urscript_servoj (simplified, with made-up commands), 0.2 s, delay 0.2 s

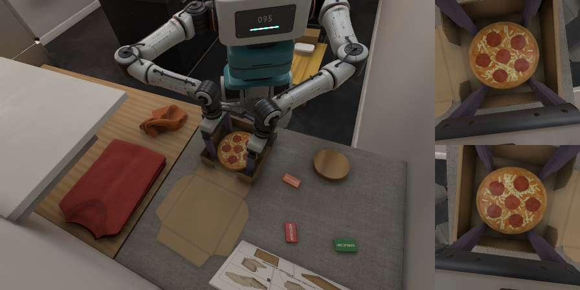R joints 86 51 -98 116 82 -76 7, 409 -189 16, 4 8 -100, 86 -52 0, 117. L joints 84 1 -94 65 91 -81 -57, 490 -59 16, -5 -8 -100, -86 51 0, 116. Torso joints 336. Base. Camera 961 -132 770, -58 -8 -81, 2 99 -11
right: servoj([1.4939, 0.8985, -1.7045, 2.0306, 1.4326, -1.3289, 0.1214])
right: rq_move(22)
left: servoj([1.4691, 0.0088, -1.6424, 1.1359, 1.5900, -1.4085, -0.9884])
left: rq_move(23)
set_torso([0.336])
set_base([0.000, 0.000, 0.0000])

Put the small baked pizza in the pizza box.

right: servoj([1.4907, 0.9047, -1.7027, 2.0355, 1.4269, -1.3171, 0.1213])
right: rq_move(1)
left: servoj([1.4669, 0.0128, -1.6366, 1.1369, 1.5960, -1.4060, -1.0023])
left: rq_move(0)
set_base([0.000, 0.000, 0.0001])
